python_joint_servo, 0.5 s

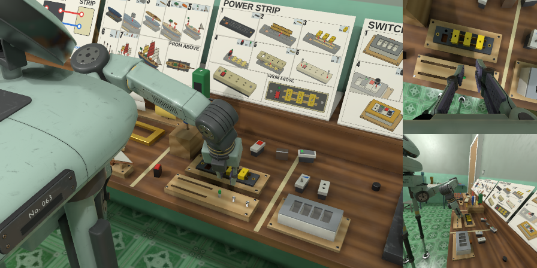R joints -33 109 77 138 92 95 -116, 566 -181 85, 43 7 -90, 17 -99 1, 24. Torso joints 588. Base. Camera -268 -514 795, 75 36 -55, 43 -90 -1
arm.servo_j([-0.581, 1.899, 1.350, 2.411, 1.598, 1.660, -2.020])
arm.gripper.move(0.024)
torso.move(0.588)
base.move(0.000, 0.000, 0.000)

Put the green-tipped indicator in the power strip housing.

arm.servo_j([-0.536, 1.924, 1.350, 2.460, 1.525, 1.704, -2.238])
arm.gripper.move(0.025)
